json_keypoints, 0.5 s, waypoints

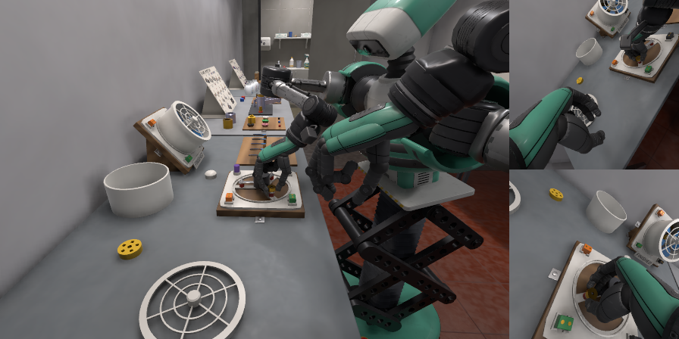R 420 81 906, 0 1 -100, 95 -32 -1, 16, tips 13 31 123, 23 61 125, 6 63 124, -10 40 61, -21 40 55. L 366 358 1048, 0 -1 -100, -82 58 0, 24, tips 15 -27 124, 24 -67 125, 6 -66 125, -10 -41 66, -21 -39 60. Camera 523 656 1237, -9 -90 -43, -99 11 -1
{"right": {"points": [420.4, 79.3, 1026.0, 403.1, 86.7, 906.2, 437.2, 75.2, 905.9], "thumb": [13.3, 31.0, 123.3], "index": [23.4, 61.0, 124.5], "middle": [5.6, 62.9, 124.5], "ring": [-9.8, 40.2, 60.6], "little": [-20.9, 39.9, 55.0]}, "left": {"points": [366.2, 358.8, 1168.1, 347.7, 370.7, 1048.1, 383.7, 345.1, 1048.1], "thumb": [14.8, -27.4, 124.3], "index": [24.2, -66.7, 125.4], "middle": [6.2, -66.3, 125.3], "ring": [-9.9, -40.7, 65.5], "little": [-21.3, -39.1, 60.0]}}

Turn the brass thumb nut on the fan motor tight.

{"right": {"points": [420.4, 78.2, 1025.5, 403.7, 69.8, 905.5, 436.7, 88.4, 905.5], "thumb": [13.9, 31.3, 123.6], "index": [23.7, 63.2, 124.4], "middle": [5.6, 62.8, 124.4], "ring": [-10.0, 40.2, 60.7], "little": [-21.0, 39.9, 55.6]}, "left": {"points": [366.0, 358.0, 1168.3, 347.4, 369.9, 1048.2, 383.6, 344.2, 1048.3], "thumb": [14.9, -26.8, 124.3], "middle": [6.1, -66.7, 125.3], "little": [-21.3, -39.4, 59.7]}}
